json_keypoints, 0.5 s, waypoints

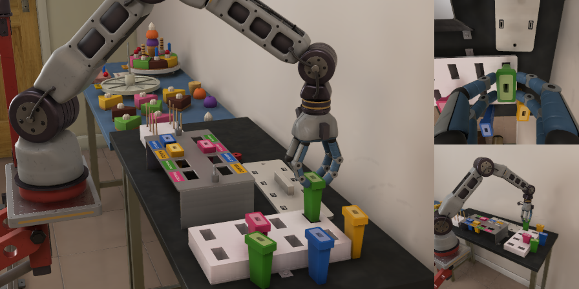R 815 -329 136, 0 0 -100, 100 -1 0, 28, tips 18 -22 147, 18 22 146, -18 21 146, -18 -23 146. Camera 222 -1509 698, 28 89 -35, 95 -31 -1
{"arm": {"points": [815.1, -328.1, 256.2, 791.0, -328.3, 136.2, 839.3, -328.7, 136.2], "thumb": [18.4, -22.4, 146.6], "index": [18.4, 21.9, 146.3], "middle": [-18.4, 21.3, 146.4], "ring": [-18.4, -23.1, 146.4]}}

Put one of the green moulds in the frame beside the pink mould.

{"arm": {"points": [799.0, -279.3, 357.0, 782.2, -279.5, 237.0, 816.0, -279.7, 237.0], "thumb": [18.4, -9.3, 141.9], "index": [18.4, 3.8, 140.2], "middle": [-18.4, 3.2, 139.1], "ring": [-18.4, -4.9, 140.0]}}
